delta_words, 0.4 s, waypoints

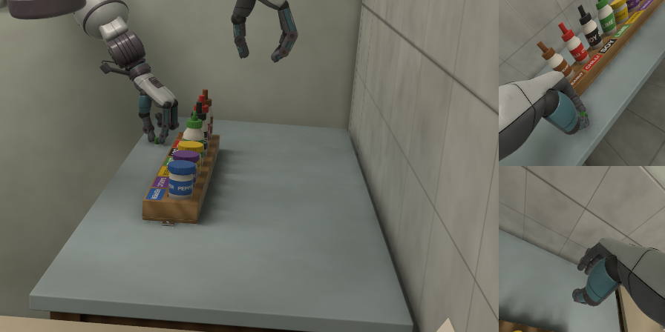R 37 217 1522, 0 100 0, 99 0 -17, 46, tips 21 24 153, 34 91 154, 9 91 154. L -214 533 1976, 2 100 -1, -90 2 43, 3, tips 21 -40 153, 24 -71 155, 9 -54 93. Base. Camera 554, 2 29 96, 100 -7 0

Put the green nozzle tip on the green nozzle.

R right 0 close 1t500500500i500500500m500500500 L up 21 near 1 tipaway 0 close 3t501490498i501509497m500500493 B500500500
